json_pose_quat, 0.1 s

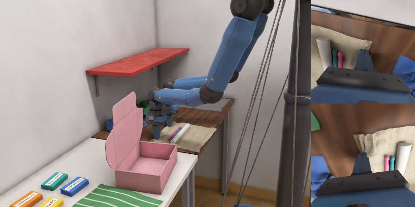R 524 -89 16, 4 0 -100, -100 -1 -4, 2. L 520 89 16, 3 0 -100, 100 0 3, 2. Base. Camera -91 1332 642, 42 -86 -31, -90 -42 -5
{"right": {"position": [0.524, -0.089, 0.016], "rotation": [0.013, -0.709, 0.705, -0.012], "gripper": 0.002}, "left": {"position": [0.520, 0.089, 0.016], "rotation": [0.010, 0.708, 0.706, 0.010], "gripper": 0.002}, "base": [0.000, 0.000, 0.000]}

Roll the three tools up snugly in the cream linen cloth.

{"right": {"position": [0.527, -0.089, 0.017], "rotation": [0.016, -0.709, 0.705, -0.015], "gripper": 0.003}, "left": {"position": [0.524, 0.089, 0.019], "rotation": [0.016, 0.708, 0.706, 0.016], "gripper": 0.000}}
